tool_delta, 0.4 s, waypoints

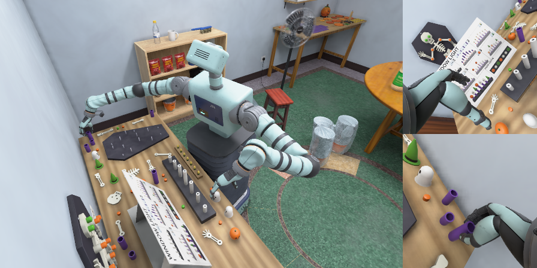R -724 898 1073, 0 100 0, -68 0 -73, 19, tips 13 24 104, 20 56 105, 6 56 105. L 73 706 498, 0 100 0, 93 0 38, 81, tips 13 10 103, 18 -89 104, 3 -90 105. Base. Camera 957, -1 65 76, 100 2 0

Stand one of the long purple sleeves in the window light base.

R511497470500500500486t501508498i500494499m499496499 L500499500 B500500500
